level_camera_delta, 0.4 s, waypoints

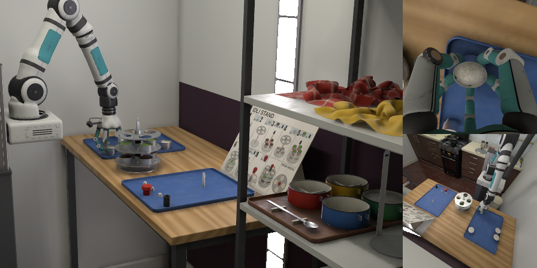R -388 668 2414, 3 100 -5, 22 4 97, 52, tips 0 -33 146, 32 -11 146, 20 28 146, -20 28 146, -32 -10 146. Base. Camera 707, 0 24 97, 100 -2 0

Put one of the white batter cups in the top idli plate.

R503455496500500501485t500513495i482506493m488484492r511485493l518506492 B500500500
